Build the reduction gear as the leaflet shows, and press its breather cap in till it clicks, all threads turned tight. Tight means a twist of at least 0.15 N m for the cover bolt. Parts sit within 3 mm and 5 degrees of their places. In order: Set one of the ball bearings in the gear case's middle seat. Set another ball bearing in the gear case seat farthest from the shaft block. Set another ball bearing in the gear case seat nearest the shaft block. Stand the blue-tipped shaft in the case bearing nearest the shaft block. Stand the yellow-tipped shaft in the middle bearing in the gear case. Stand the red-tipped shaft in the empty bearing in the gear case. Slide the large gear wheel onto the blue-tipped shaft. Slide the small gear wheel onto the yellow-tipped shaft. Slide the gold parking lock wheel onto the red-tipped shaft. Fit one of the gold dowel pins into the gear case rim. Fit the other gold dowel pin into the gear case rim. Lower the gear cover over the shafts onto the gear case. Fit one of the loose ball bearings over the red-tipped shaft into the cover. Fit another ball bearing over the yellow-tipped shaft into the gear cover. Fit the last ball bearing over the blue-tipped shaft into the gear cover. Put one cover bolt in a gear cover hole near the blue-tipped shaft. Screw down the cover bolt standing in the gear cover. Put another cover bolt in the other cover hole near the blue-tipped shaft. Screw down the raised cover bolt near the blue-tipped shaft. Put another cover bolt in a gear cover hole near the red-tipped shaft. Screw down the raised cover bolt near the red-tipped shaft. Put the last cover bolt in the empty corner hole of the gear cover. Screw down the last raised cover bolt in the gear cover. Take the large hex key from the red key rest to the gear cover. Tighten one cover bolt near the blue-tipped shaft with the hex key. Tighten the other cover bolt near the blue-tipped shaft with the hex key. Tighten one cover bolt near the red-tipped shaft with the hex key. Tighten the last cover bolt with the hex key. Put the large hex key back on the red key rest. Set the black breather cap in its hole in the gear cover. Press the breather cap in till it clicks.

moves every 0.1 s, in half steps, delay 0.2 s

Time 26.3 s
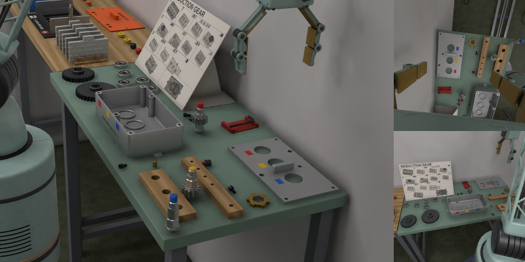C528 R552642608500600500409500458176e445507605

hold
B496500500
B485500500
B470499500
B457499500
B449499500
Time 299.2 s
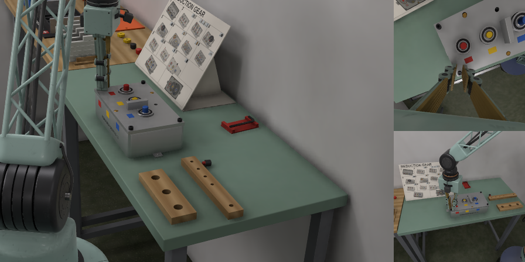C528 R436690686499600500492500400018e432534592

R471502505
R478500495
R492500483
R509500483
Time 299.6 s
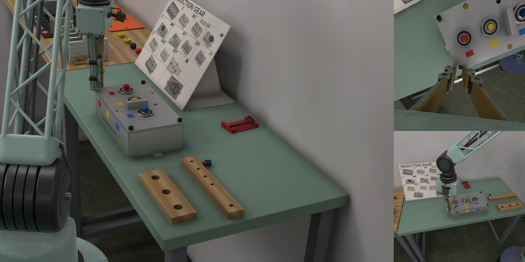C528 R431690687500600499492499400017e430535593

R523500490
R530502489
R529502492
R521502504
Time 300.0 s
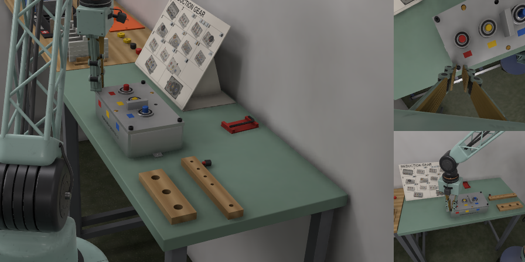C528 R434690685499600501492501400019e431533591

R510500515
R491500517
R477500510
R471500508
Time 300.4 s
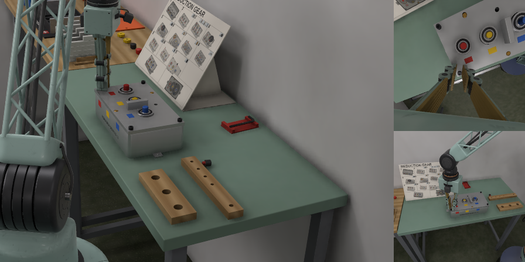C528 R436690686499600499492499400018e432535593

R469500506
R478500495
R492500483
R506500482
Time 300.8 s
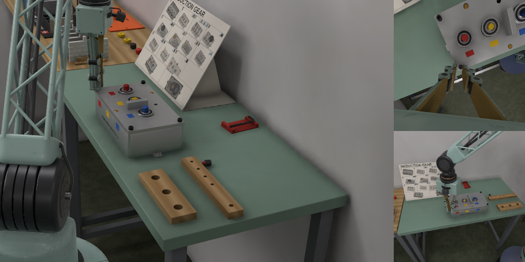C528 R431690687500600499492499400017e430535593

R515500493
R517500499
R514500504
hold
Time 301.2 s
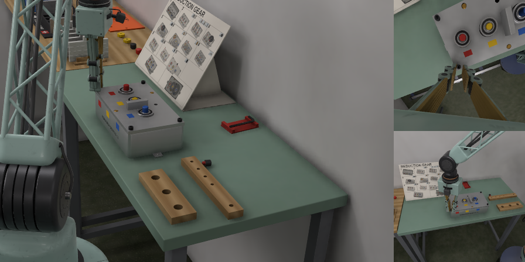C528 R432690685499600501492501400017e430533591

hold
hold
hold
R504470499500504500509
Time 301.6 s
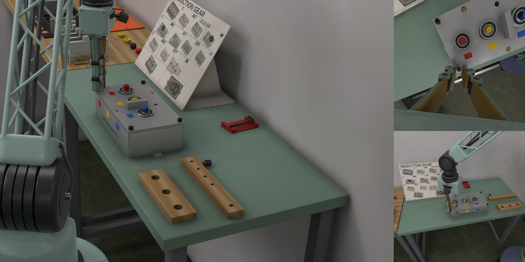C528 R433690686500600500492500400017e431534592

R513444500503512500500
R538442493504542502500
R564464490505574503500
R577484490507590505500
